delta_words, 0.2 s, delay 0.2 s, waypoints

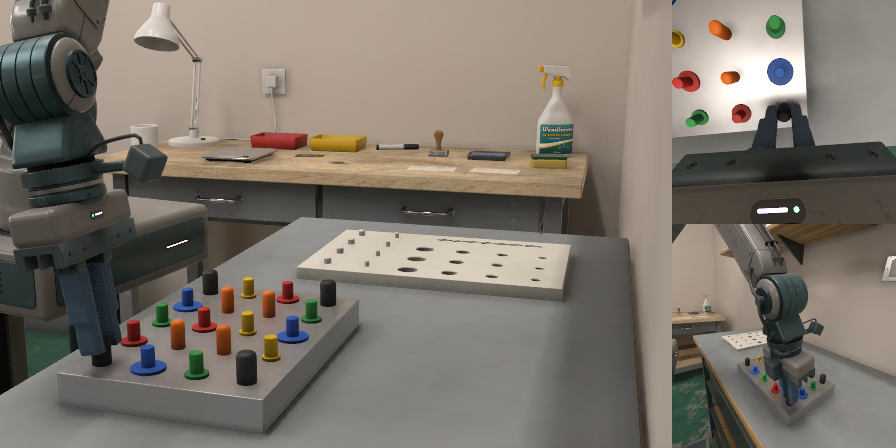R -207 260 719, 17 98 -6, -31 -1 -95, 16. Camera 315, 0 22 98, 100 0 0

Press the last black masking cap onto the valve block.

R right 1 up 1 away 1 tipaway 0 open 15
